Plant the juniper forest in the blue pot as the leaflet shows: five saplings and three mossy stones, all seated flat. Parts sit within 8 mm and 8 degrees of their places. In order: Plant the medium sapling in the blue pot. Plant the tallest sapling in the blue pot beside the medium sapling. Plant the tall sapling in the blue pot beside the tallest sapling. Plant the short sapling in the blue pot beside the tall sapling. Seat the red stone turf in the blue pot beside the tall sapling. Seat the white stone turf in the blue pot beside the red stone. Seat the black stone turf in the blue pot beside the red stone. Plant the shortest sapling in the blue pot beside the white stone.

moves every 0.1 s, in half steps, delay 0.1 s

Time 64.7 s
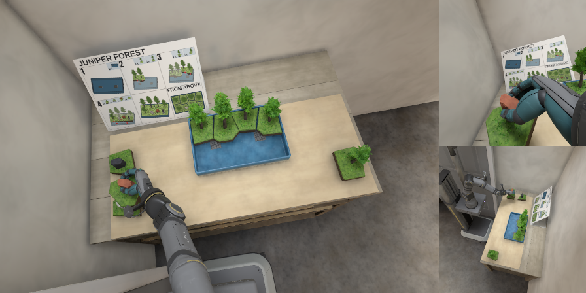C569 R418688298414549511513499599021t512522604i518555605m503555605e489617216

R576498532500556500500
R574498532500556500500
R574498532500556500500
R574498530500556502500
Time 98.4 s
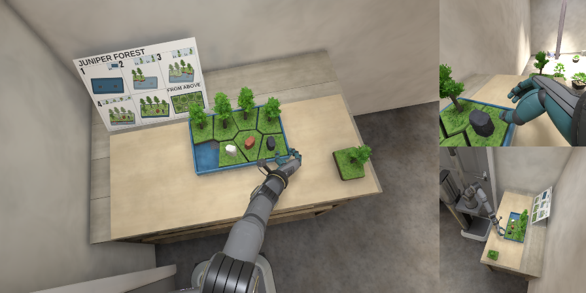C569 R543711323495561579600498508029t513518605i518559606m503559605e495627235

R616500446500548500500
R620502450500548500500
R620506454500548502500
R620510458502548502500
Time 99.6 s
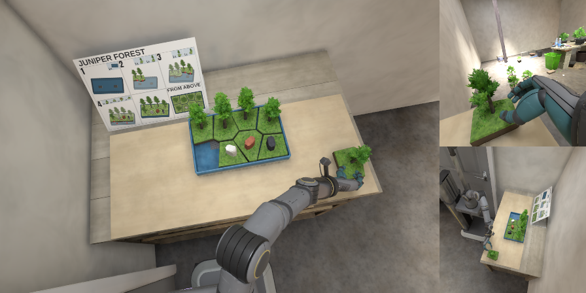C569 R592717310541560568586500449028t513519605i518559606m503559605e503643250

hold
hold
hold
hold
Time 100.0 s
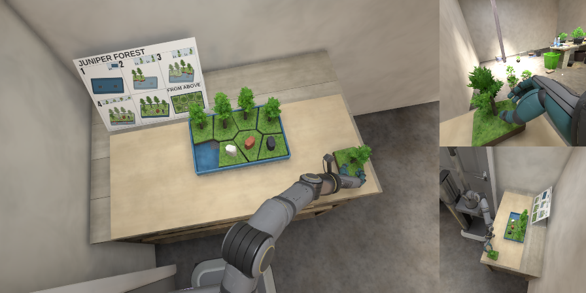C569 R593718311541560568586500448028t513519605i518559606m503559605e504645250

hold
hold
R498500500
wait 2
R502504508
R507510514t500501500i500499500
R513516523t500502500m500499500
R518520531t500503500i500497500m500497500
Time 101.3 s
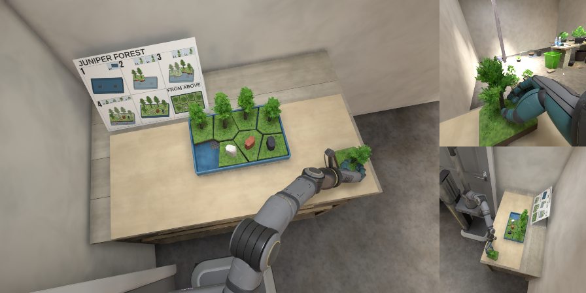C569 R597723318541560568586500448016t513526603i518554604m503556605e509652253

R509506514t499501501i500498501m500496501
R504504508t500503500i500495500m500495500
Rt500504500i500494500m500495500
Rt500504500i500494500m500494500
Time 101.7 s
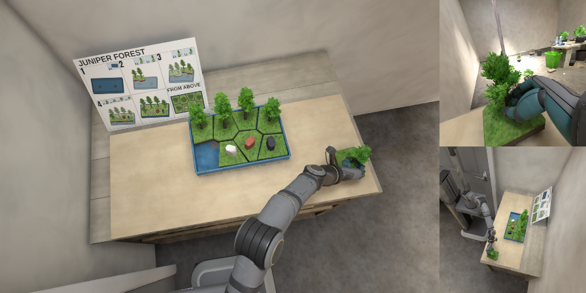C569 R598723320541560568586500448010t513528604i518549606m503551605e510654254

Rt500504500i500494500m500495500
Rt500499500i500500499m500495500
Ri500500499m500494500
Rt500507498i500494498m500499499
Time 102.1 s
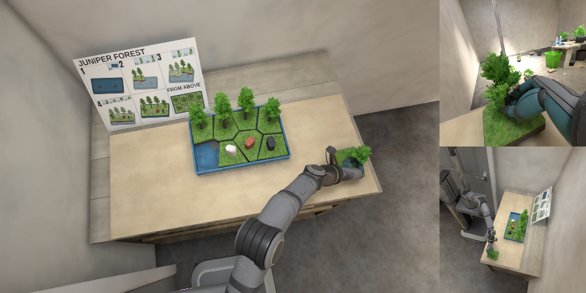C569 R598723320541560568586500448007t513528605i518548606m503546606e510654254

R498494500t501513496i499490497m500498498
R498488500t501514496
R500478500i499491497
R500468500i499490497
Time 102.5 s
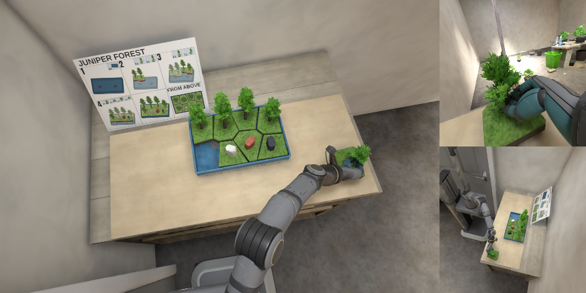C569 R598723320541561568586500448004t512530604i517546606m503546605e510653253

R500466500t502514495i499489496m501496498
R500470500t503515495
R500476500t505516494i500488495
hold
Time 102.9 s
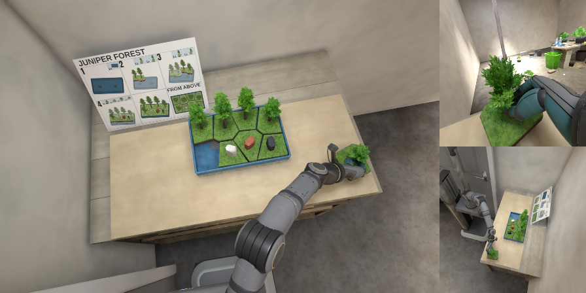C569 R598718320541560568586500448003t511530604i517546606m504546605e510650252

hold
hold
hold
R488478499
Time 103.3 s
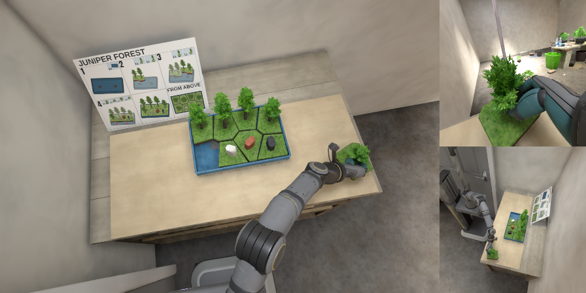C569 R598718320541560568586500448003t511530604i520545606m504546605e510650252

R472458499
R440440497t506515494i497489495m500495497
R410434494500502500500
R383434492500504500500e432428465
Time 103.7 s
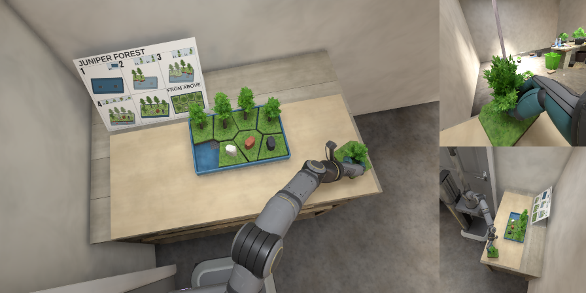C569 R592711320541560568586500448003t511530604i518546606m504546605e506643249

R367436492500506500500e428430461
R359438491500508500500
R357440489500508500500t506516495m500496499
R355442489500510500500
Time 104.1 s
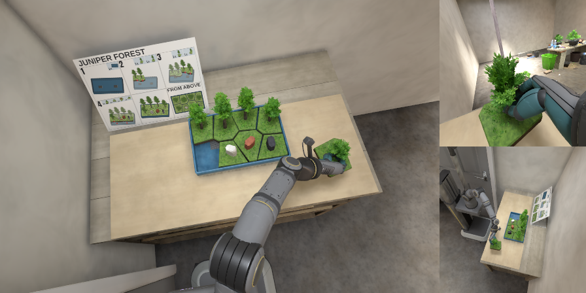C569 R572702319544560567584500445003t512530604i517546606m504545605e496633243

R353444489500510500500
R351448491500510500500
R351450493500508500500
R350456495500508500500
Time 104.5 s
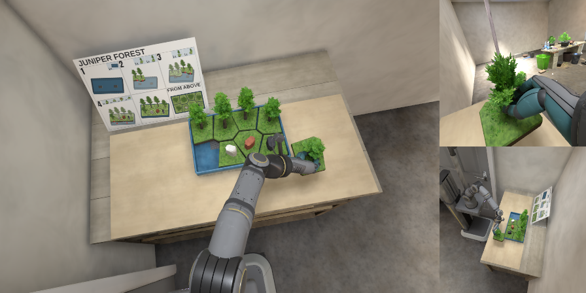C569 R550694317547560565581500441003t513530605i517546606m504545605e489627236

R348460499498508502500
R348468503498510502500
R346476510500510500500
R346488514500510500500
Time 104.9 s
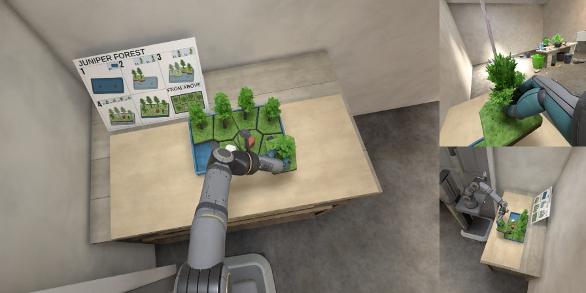C569 R528688317549560563578500438003t513530605i517546606m504545605e483626234

R345496518500510500500
R347506523500508500500
R347516527500508500500
R351526531500508500500i499487495m500498499
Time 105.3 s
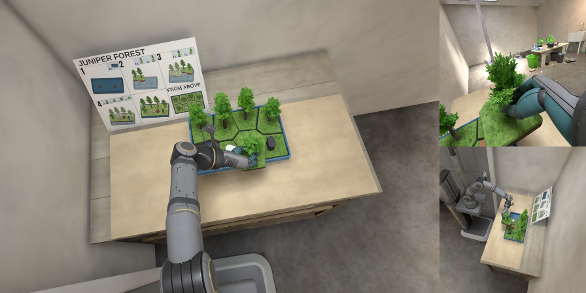C569 R505689321552560560575500434003t513530605i517546606m504545605e475631239

R353536531500510500500
R359546533
R368556535500508500500
R387564530
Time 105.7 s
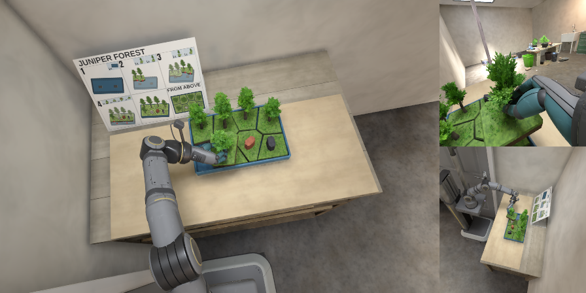C569 R483695326555560558572500431003t513530605i517547606m504545605e466644247

R411568524
R439566517
R464558510
R482542505
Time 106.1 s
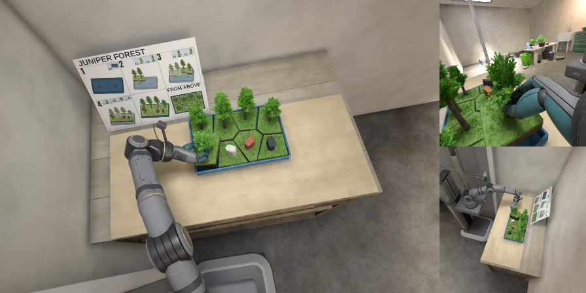C569 R472705329556560557571500430003t513530605i517547606m504545605e460660252

hold
R498510500t504516494i500486494
hold
hold
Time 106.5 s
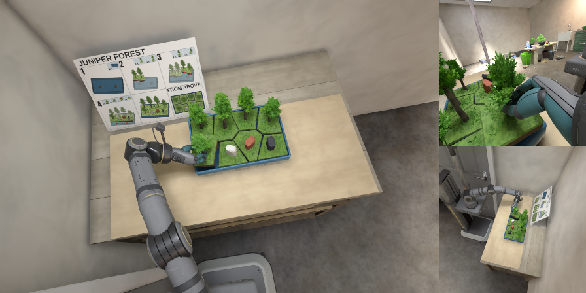C569 R471708329556560557571500430003t513530605i517546606m504545605e459662253

hold
hold
hold
hold
R504496500
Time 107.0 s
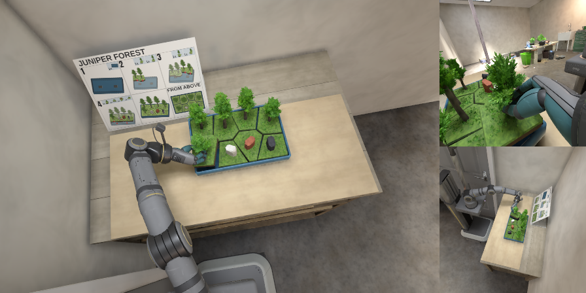C569 R471708329556560557571500430003t513530605i517546606m504545605e459662253

hold
hold
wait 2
R502498498500494500500
R504498496500486500500e497460482
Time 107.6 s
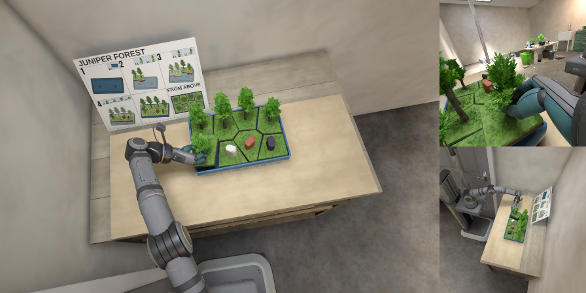C569 R471708329556560557572500430003t513530605i517546606m504545605e460662253

R506498494500478500500m500499500
R508498492500476502500
R506504492500482502500
R504512494
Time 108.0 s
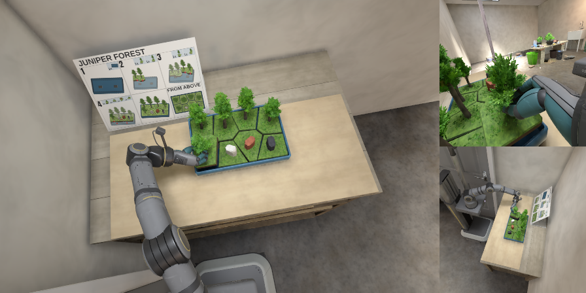C569 R471708329549560563579500438003t513530605i517546606m504545605e460654249

R504518496
R504522500
R504524500
R504524500
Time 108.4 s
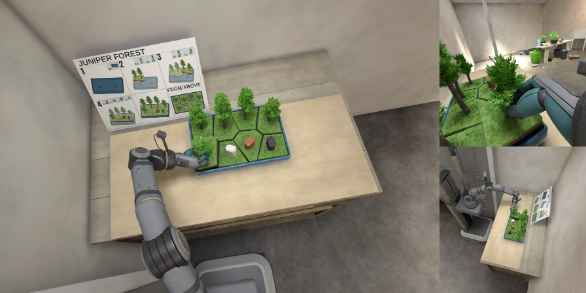C569 R472712328548560564580500440003t513530605i517546606m504545606e460654249

R502524500
R500524500
R500522500
R502518500
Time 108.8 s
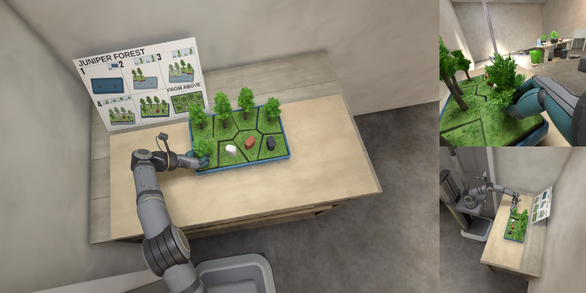C569 R472716328548560564580500440003t513530605i517546606m504545606e459656250

R504516500496500504500
R506514502494500508500
R508514504493500512500
R508512506493500512500
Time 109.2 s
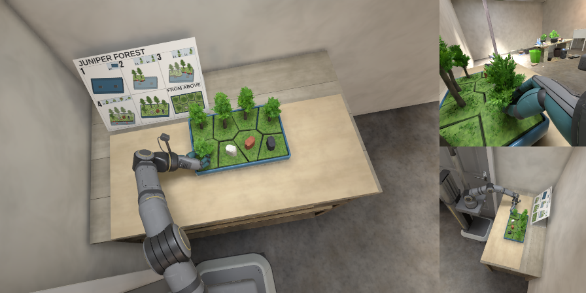C569 R472718329546563562580501440003t513530605i517546606m504545605e460657251

R508508504494500510500
hold
hold
hold
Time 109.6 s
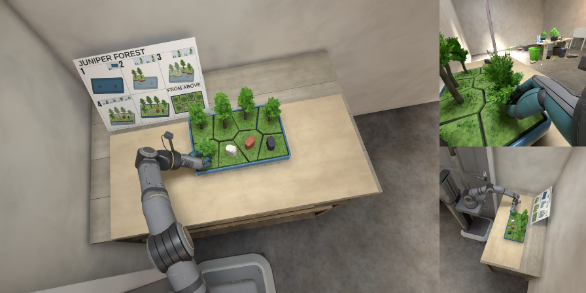C569 R473720329543567561580503440003t513530605i517546606m504545605e461656251

hold
R500500500t502508497i500492497
R500502500t499500500i500499500m500500501
Rt500499500i500501500m500501500
R502500500t500499500i499502500m500502500
R500498500t500498500i499502500m500503500
R498496496t500501500i500499500m500501500
R489486483t500496500i500505500m500506500
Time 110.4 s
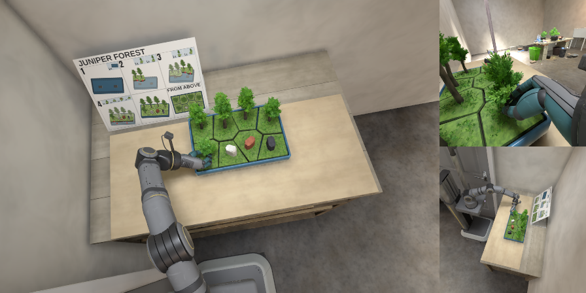C569 R473720329543566561580503440008t513527605i517549606m504548606e461656251

R482476467t500491500i500511499m500511500
R481460447498500500500i500511499m500511500
R490448428498500498500t500502500i500500499m500501500
R506434414t500500499i500501500m500502500
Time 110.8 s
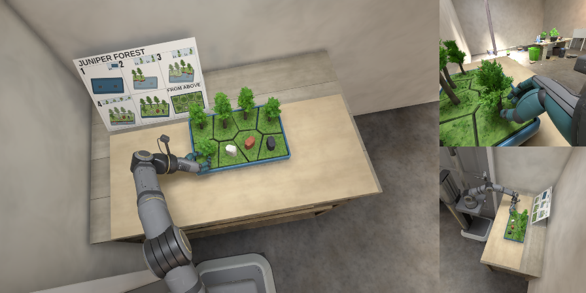C569 R470715323543567561580503440024t513521605i517558606m504557606e461650248

R521424403500500496500t500499500i500501500
R531422404t500491500i500508500m500509500
R536426414500500496500t500498500i500501500m500501500
R531436430t500495500i500505500m500505500
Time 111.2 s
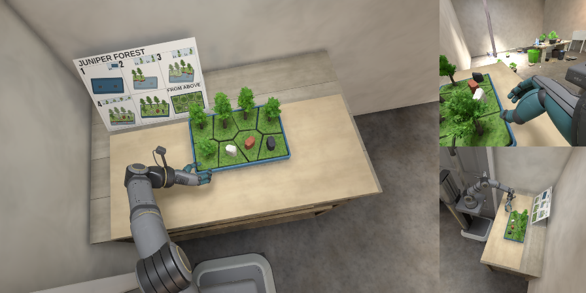C569 R473704309544566561580502440031t513518605i517561606m504561606e465634238

R524448449498502496500t500499500i500501500m500501500
R516466467t500493500i500507500m500507500
R509480482t500489500i500511500m500511500
Rt500484500i500516500m500515500
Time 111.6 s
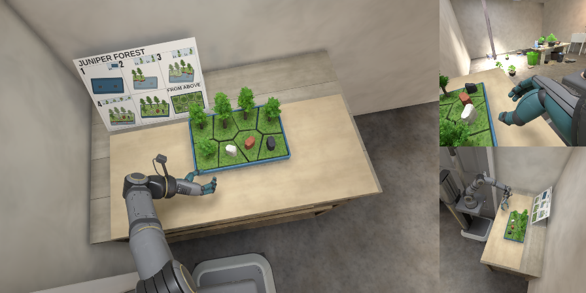C569 R476698302545566560580500440042t513512605i517567606m504567606e468629232

Rt500482500i500518500m500517500
Rt500482498i500514499m500518499
Ri500510498
Ri500505498
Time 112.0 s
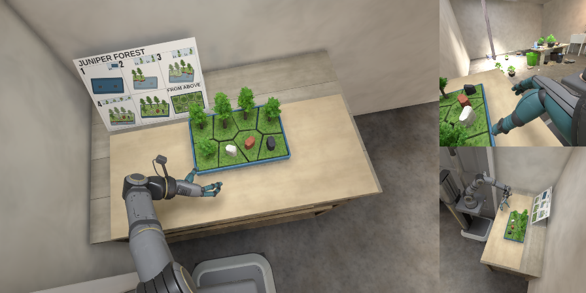C569 R476697302546566560580500440081t513492604i517585606m504587605e468628231

hold
hold
hold
hold
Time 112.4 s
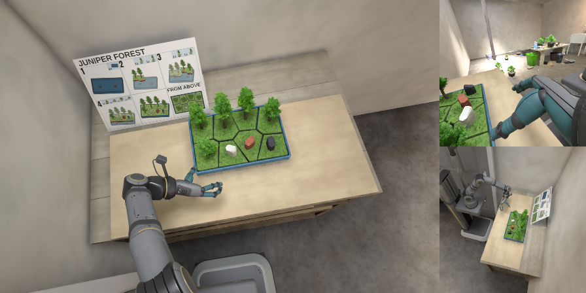C569 R476697302546566560580500440081t513490603i517585605m504590605e468628231

hold
hold
hold
hold
